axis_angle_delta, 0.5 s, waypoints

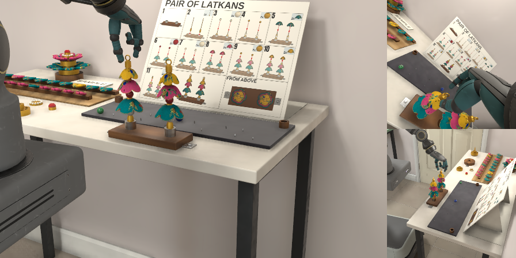R 469 -20 175, 6 0 -100, 97 -25 5, 20, tips 12 17 104, 12 61 104, 6 38 58. Camera -422 -512 344, 89 35 -31, 36 -93 0

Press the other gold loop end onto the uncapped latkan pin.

position: -0.2 -0.2 2.2; rotation: 0.24 -0.88 0.41 0.2; gripper: 1.9; thumb: 0.1 0.0 0.0; index: 0.0 -0.1 0.1; middle: 0.0 -0.1 0.4
